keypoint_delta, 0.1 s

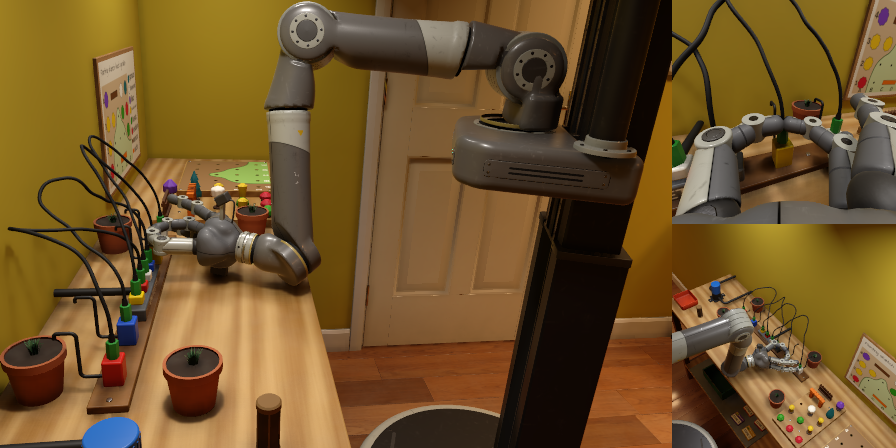R -326 399 977, -98 -7 18, 18 0 98, 0, tips 0 -12 159, 30 95 176, 0 8 162, -30 95 176. Camera 481, 2 35 94, 100 -6 0

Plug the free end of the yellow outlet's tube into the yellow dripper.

R502509500500505500500506500t500525480i500500500m500461465r500500500
